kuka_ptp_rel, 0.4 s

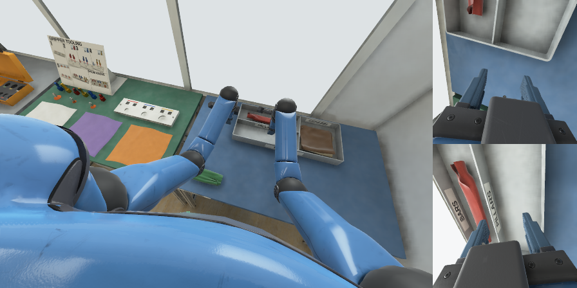R joints -12 31 77 -4 -90 101, 672 -107 116, 31 0 -95, -95 0 -31, 60. L joints -10 31 77 -3 -90 -80, 674 119 117, 31 0 -95, -95 -1 -31, 60. Torso joints 715. Base. Camera 97 18 805, 49 15 -86, 29 -96 0

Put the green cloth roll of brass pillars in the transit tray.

R: PTP_REL {A1 -3.55, A2 -4.49, A3 6.92, A4 -0.98, A5 -3.27, A6 3.14}
R: GRIP(72.1)
L: PTP_REL {A1 1.88, A2 -6.14, A3 9.52, A4 0.32, A5 -4.00, A6 -2.04}
L: GRIP(71.6)
